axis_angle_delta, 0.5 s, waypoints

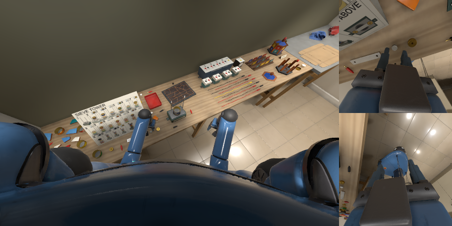R 380 -292 142, 0 0 -100, -43 -90 0, 69. L 405 165 65, 1 0 -100, -11 -99 0, 35. Base. Camera 95 4 883, 48 2 -87, 5 -100 0

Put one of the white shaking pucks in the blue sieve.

right position: 0.0 -0.1 0.0; rotation: -0.54 -0.51 -0.67 0.3
left position: -0.8 0.3 -1.8; rotation: 0.51 0.56 0.65 0.2
base: 0.0 0.0 0.0
